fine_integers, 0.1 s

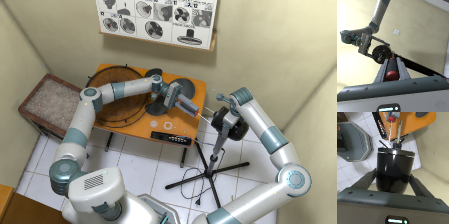R 625 -214 983, 1 -3 -100, 98 -22 1, 108. L 639 -21 924, -23 -97 7, -51 6 -86, 30. Base. Camera 29 -257 2259, 37 23 -90, 48 -88 -3
62504,-21358,98331,24326,19445,-227,10769,63938,-2075,92426,2801,-18185,18230,2953,0,0,0

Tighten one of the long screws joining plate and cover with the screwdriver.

62610,-21305,98332,24464,19307,-199,9771,63895,-2523,92437,-3545,-20697,22382,24,2,11,5
